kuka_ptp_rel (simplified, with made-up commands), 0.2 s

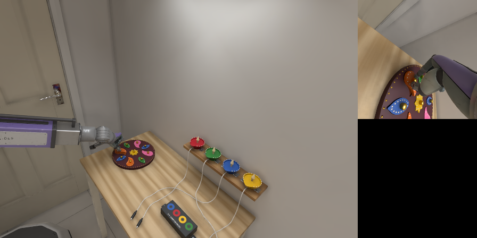R joints 16 73 70 43 -53 -109, 666 -68 42, 36 -17 -92, 42 91 0, 0, tips 15 37 122, 16 61 122, 7 33 73, -8 29 67, -17 31 59. Torso joints 690. Base. Camera 293 -934 825, 59 61 -53, 75 -66 8

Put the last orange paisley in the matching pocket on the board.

PTP_REL {A1 -0.69, A2 -0.07, A3 -5.2, A4 -1.28, A5 2.50, A6 3.34}
